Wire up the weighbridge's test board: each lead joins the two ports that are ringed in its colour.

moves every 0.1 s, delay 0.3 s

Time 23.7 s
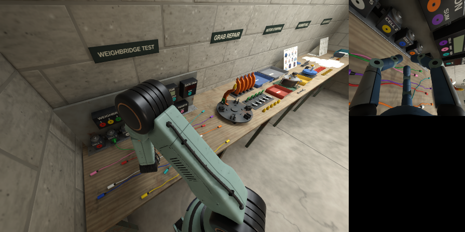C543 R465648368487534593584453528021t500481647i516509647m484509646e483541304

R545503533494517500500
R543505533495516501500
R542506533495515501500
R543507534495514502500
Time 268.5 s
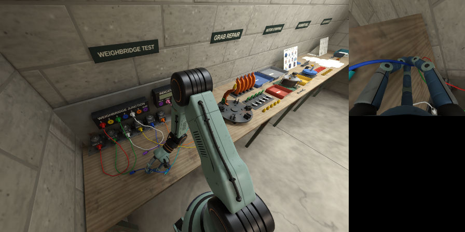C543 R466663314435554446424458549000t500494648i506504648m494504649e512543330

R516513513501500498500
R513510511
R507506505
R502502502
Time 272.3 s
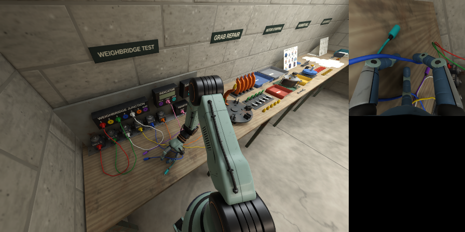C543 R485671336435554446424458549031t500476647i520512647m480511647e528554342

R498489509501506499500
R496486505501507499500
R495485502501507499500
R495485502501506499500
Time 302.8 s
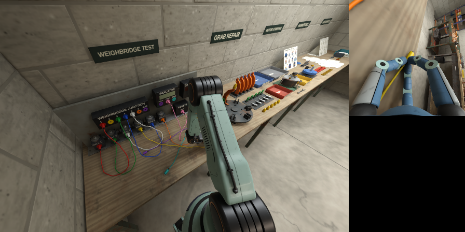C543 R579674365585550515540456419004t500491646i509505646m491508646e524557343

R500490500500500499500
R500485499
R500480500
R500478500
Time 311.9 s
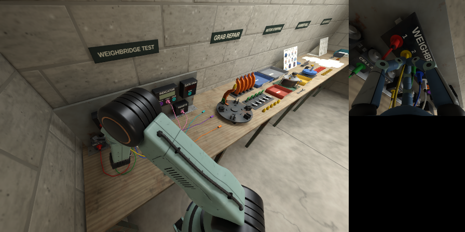C543 R408626364448509585571450549002t500491646i504503644m490507647e477542297

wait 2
Rt500505498i499499499m506494496
Rt500498499i505503501m500498498
Rt500492500i511506502m494501499
Rt500491500i511506502m493502499
Rt500492500i508504502m493503500
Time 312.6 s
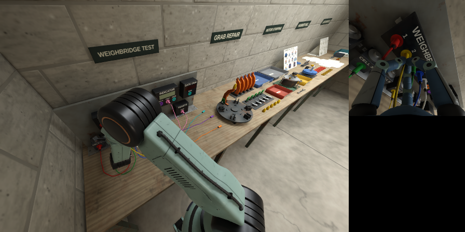C543 R408626364448509585571450549002t500490647i505503644m491507647e477543297

Rt500495500m496502500
Rt500497500m499501500
R500499499
R502495497t500499501
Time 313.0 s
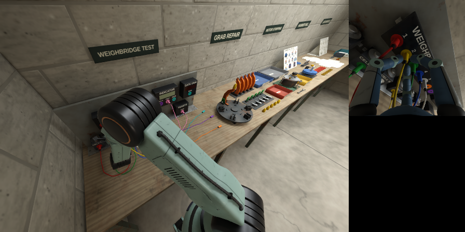C543 R408626363448509585571450549021t500481646i515509646m484509646e477542297

R504489493
R509486485498500499500t500500501
R514488477496500498500t500502500
R520490468494500497500
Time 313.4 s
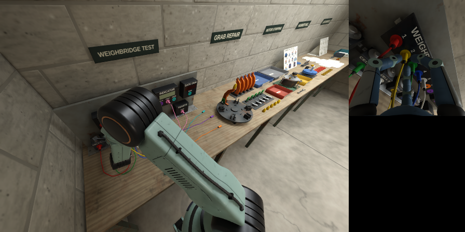C543 R409624362448509585571450549023t500479647i516509647m484510646e479540295

R524492462493500496500
R533493471491502495500
R542495487491505494500
R547496504491507495500
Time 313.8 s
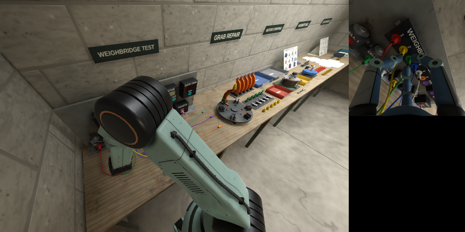C543 R417620349448518583569451553021t500481647i516509647m484510646e486530287

R549497517491509495500
R549498522491510496500
R549498523492510496500
R549499523492510497500
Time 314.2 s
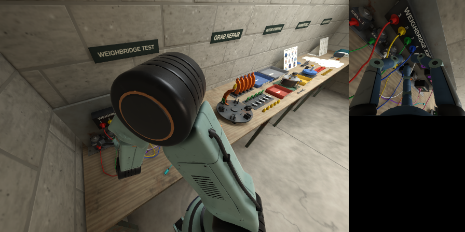C543 R437618349457533584570453554021t500481647i516509647m484510646e500520285

R549500523493510497500
R548501523493511498500
R548502524494512498500
R547503525495512498500
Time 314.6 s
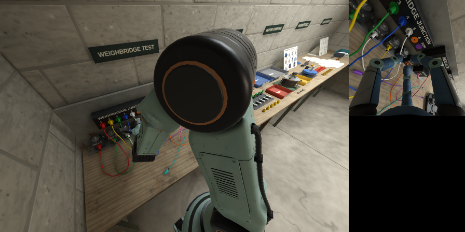C543 R456618358470543585575455549021t500481647i516509647m484510646e510515285

R547504526496513499500
R546506526497514499500
R545507526498514499500
R545508527498515500500
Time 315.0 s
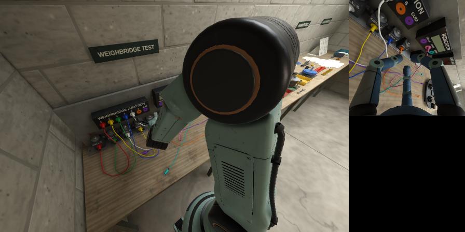C543 R477619368485551585581457540021t500481647i516509647m484510646e519513286

R545509528499515500500
R544510527499515500500
R543510527500515500500
R544511529500515500500
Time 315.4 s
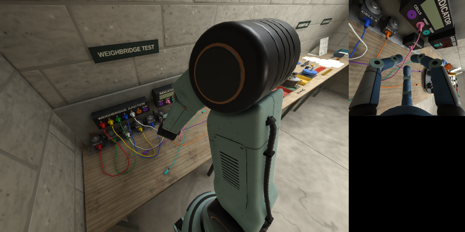C543 R497623380503554584588458523021t500481647i516509647m484510646e522513291

R542513531500514500500
R540515533499513500500
R538518535499512499500
R534520535500510499500
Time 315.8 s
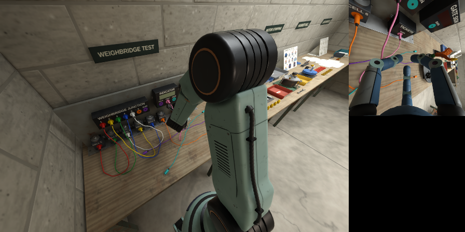C543 R517627392521555581591459505021t500481647i516509647m484510646e522517300

R532522536500509500500
R530523538500509500500
R529525539500508500500
R526527540501507500500
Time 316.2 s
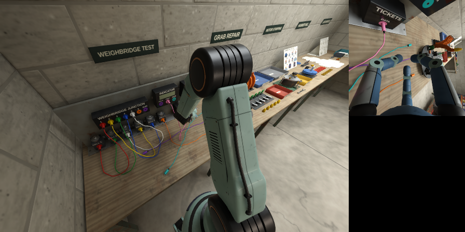C543 R533635407534556576590458490021t500481647i516509647m484510646e524525314

R524528539501506500500
R523530537500506500500
R522532535500506500500
R519532528500506500500
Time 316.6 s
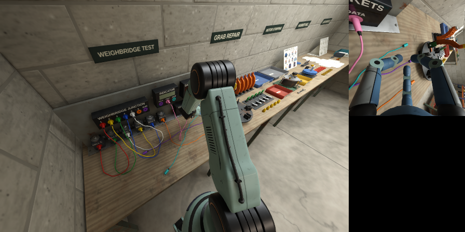C543 R546647423543556571589459479021t500481647i516509647m484510646e526537329

R516530521499505501500
R512525514499504501500
R508519509500503500500
R505512505500502500500
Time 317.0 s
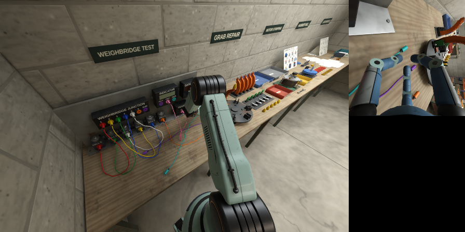C543 R556660437550557566586459471021t500481647i516509647m484510646e529553342

hold
hold
hold
hold
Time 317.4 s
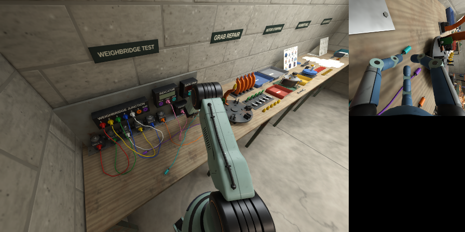C543 R559667440552558563585459467021t500481647i516509647m484510646e531562347

hold
R502501505500501500500
R505503511500502500500
R507507514500503500500
R507509514500503500500
R505510511500502500500
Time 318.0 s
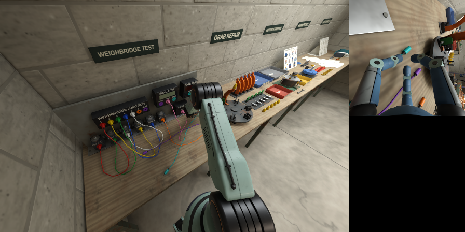C543 R559667441552558563585459467021t500481647i516509647m484510646e531563347

R503512507
R502511503
R501509502
R501506501
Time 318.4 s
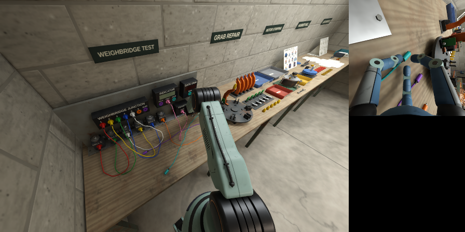C543 R562671447555558560584459463021t500481647i516509647m484510646e532571350

Rm499499501
hold
hold
Rt500503501i496498500m502496501
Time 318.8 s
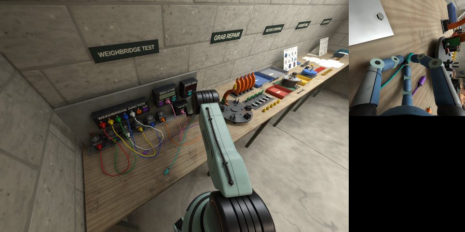C543 R563674448555557561584459463019t500484646i516509647m485511646e532573351

Rm503496500
Rt500503501i495498500m503496500
Rt500503501i495497500m503496500
Rt500503501i495497500m503497501
Rt500498501i495497500m498499500
